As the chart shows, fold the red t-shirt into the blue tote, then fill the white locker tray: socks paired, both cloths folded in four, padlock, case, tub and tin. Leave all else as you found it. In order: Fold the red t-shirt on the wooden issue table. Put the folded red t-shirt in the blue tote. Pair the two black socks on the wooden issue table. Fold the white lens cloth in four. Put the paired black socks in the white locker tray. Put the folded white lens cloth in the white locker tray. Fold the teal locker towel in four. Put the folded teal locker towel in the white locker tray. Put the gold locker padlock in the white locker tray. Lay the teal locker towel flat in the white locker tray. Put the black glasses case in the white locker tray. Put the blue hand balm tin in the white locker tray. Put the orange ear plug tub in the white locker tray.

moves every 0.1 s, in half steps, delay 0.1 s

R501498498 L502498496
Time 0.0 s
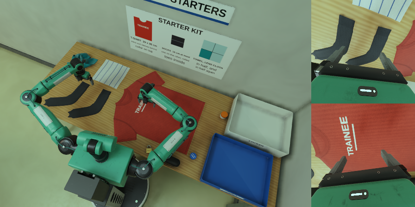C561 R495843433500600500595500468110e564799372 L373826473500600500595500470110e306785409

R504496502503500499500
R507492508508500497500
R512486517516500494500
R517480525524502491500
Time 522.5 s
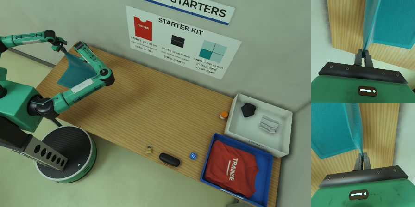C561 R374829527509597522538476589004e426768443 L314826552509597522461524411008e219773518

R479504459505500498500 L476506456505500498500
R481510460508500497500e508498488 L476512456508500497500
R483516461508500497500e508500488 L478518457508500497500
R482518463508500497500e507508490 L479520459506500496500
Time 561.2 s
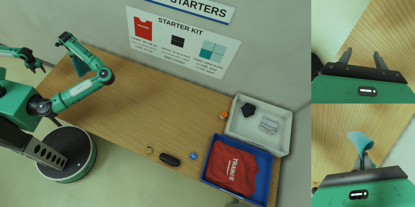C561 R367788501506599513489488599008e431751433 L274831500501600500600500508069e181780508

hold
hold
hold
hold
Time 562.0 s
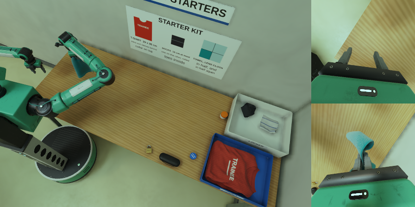C561 R367788501506599513488488599008e431751432 L274831500501600500600500508069e181780508

hold
hold
hold
hold
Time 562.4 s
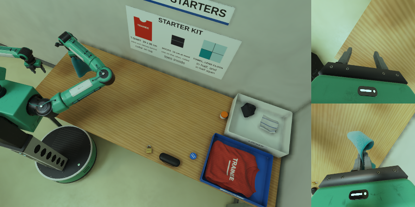C561 R367788501506599513488488599008e431751432 L274831500501600500600500508069e181780508

hold
hold
hold
hold
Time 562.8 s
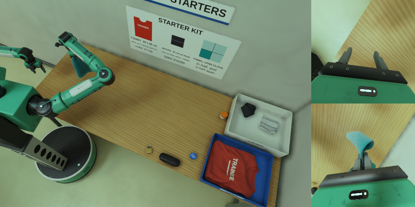C561 R367788501506599513488488599008e431751432 L274831500501600500600500508069e181780508

hold
hold
hold
hold
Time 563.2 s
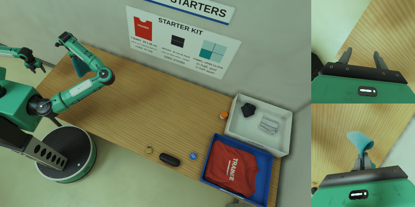C561 R367788501506599513488488599008e431751432 L274831500501600500600500508069e181780508

hold
hold
B499498500
B498495500
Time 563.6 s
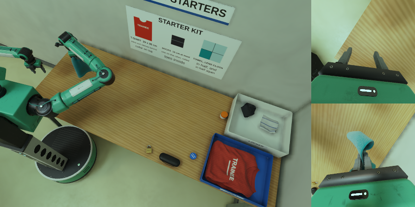C561 R367788501506599513488488599008e431751432 L274831500501600500600500508069e181780508

B497490499
B496485498
B494480498
B493476498
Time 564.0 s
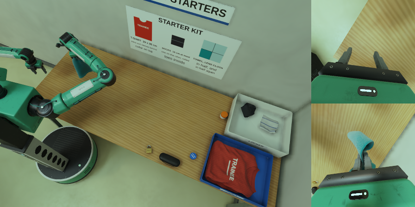C561 R370788498506599513488488599008e434751430 L277831498501600500600499508069e185780506

B492471498
B490467497
B489463497
B487459496
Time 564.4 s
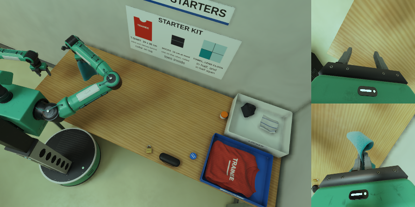C561 R381788492506599513489488599008e445751423 L289831491501600500600499508069e196780500

B486455496
B485451496
B485448495
B484444495
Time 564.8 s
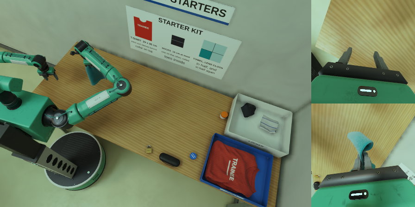C561 R399788480506599513490488599008e461751410 L306831481501600500600499506069e214780491

B482441495
B481439495
B480436494
B480434494
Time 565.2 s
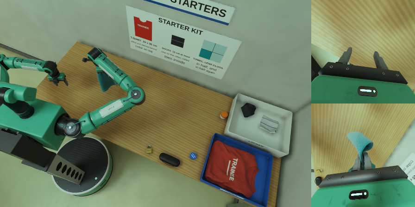C561 R422788465506599512492488599008e483751394 L329831467501600500600499505069e237780479

B479431494
B479430494
B478428493
B478427493
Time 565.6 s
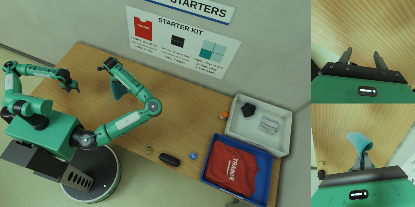C561 R448788447507599512493488599008e509751375 L356831451501600500600499503069e264780464

B477426493
B478425494
B477425493
B477425493
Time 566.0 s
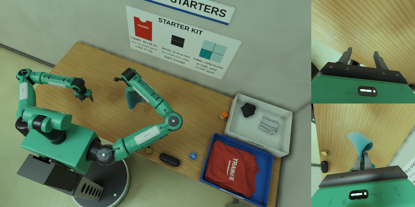C561 R477788426507599512495488599008e536751353 L385831432501600500600499501069e292780447

B477425493
B478425494
B478426494
B478428494
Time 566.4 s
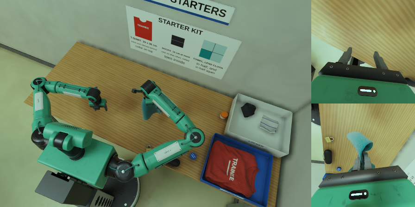C561 R506788405507599512497488599008e563751331 L413831412500600500600500499069e322780429

B478429493
B479431493
B480433494
B480435495
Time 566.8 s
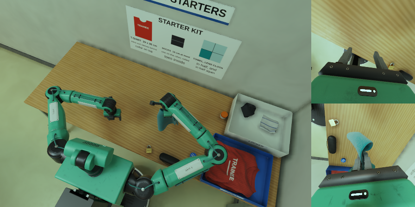C561 R533788384507599512499488599008e588751309 L440831393500600500600500497069e349780412

B481437495
B482440494
B483443494
R498498499500502500500 B484447495
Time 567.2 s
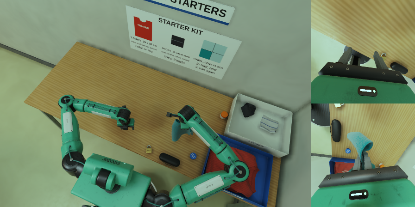C561 R556788365507599512500488599008e610751290 L464831376500600500600500496069e373780396

B485450496
B486454496
B487457496
B488461497
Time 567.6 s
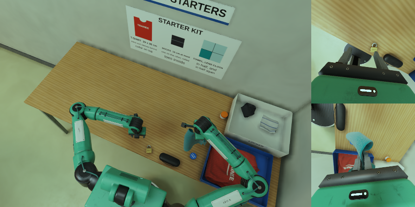C561 R575788350507599512502488599008e628751273 L483831362500600500600500494069e392780383

B489465497
B491470497
B493474498
B494479498
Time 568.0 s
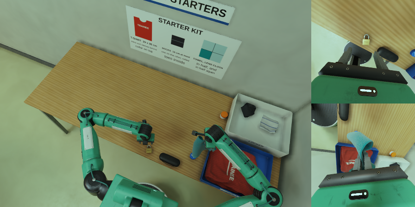C561 R588788338508599512503488599008e640751262 L496831351500600500600500493069e405780374

B495483499
B496488499
B498493500
R496496500
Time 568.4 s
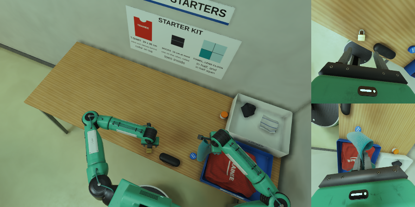C561 R594788333508599512503488599008e646751256 L502831347500600500600500493069e411780369

hold
hold
hold
hold
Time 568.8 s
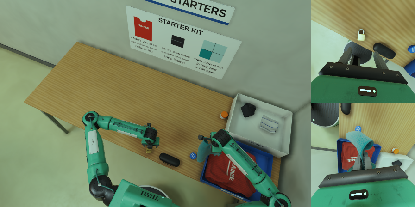C561 R594788333508599511503488599008e647751256 L502831347500600500600499493069e412780369

hold
hold
hold
hold
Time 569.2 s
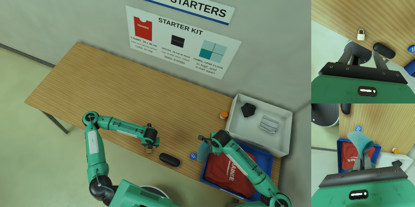C561 R594788333508599512503488599008e647751256 L503831346500600500600500493069e412780369

hold
hold
hold
hold
